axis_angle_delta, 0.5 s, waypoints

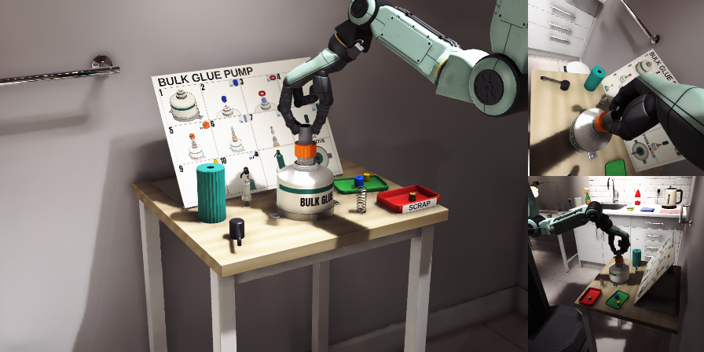R 550 111 188, 0 0 -100, 75 66 0, 20, tips 19 37 148, 31 76 149, 7 75 150, -14 49 71. Camera -647 963 607, 80 -50 -34, -53 -85 -1

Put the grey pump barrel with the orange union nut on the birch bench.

position: -1.2 1.7 5.4; gripper: 0.5; thumb: 0.1 1.5 -0.4; index: -0.1 -0.7 -0.2; middle: 0.0 -0.7 -0.3; ring: 0.0 0.2 -0.5
